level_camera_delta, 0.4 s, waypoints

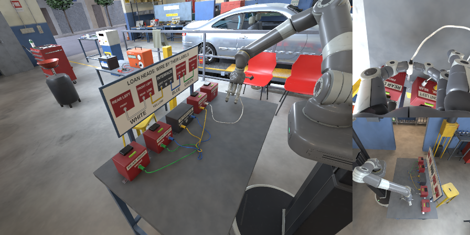R 370 561 1053, -8 99 14, -34 10 -93, 8, tips 0 -18 157, 30 98 176, 0 13 160, -30 94 176. Base. Camera 679, -5 58 81, 100 8 0

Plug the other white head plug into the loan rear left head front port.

R464544585481520497492t500509495i500501500m500484491r500500500 B500500500
